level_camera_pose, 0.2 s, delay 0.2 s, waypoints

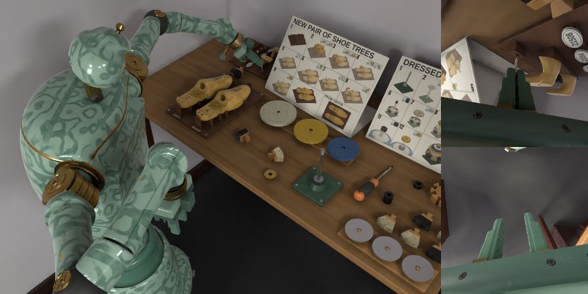R -149 864 618, 0 100 0, 34 1 94, 30. L 99 1067 1552, 70 71 -9, 13 0 99, 2. Base. Camera 1982, -4 71 71, 100 6 0
R463716405500600500534501594030 L525767638570571491513500599002 B500500500

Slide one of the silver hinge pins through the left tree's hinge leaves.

L525760638570570490513501599000
